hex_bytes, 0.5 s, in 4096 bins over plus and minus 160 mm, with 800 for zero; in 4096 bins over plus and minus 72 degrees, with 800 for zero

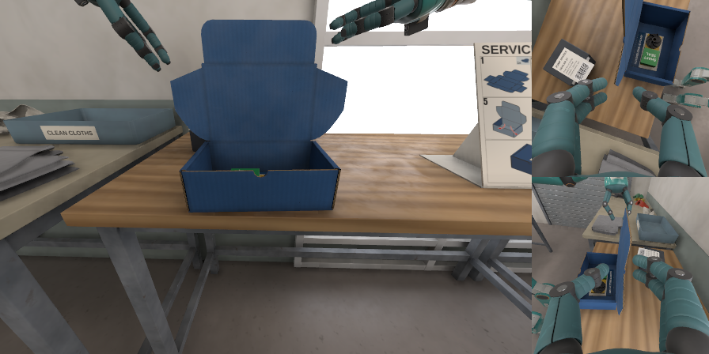R 135 -75 422, -94 35 2, -4 -15 99, 33, tips 0 -25 145, 12 25 147, -12 25 147. L -196 -32 412, 47 86 17, 23 6 -97, 36, tips 0 26 145, 12 -26 146, -12 -27 147. Base. Head -1 26. Camera 197, 0 44 90, 100 0 0

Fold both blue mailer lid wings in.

83F89681E7F385C7F4BE78007DC81280080C80680080080080F7B180E8028228AFBF08007EB7FE8008178048008167FE800800800800800
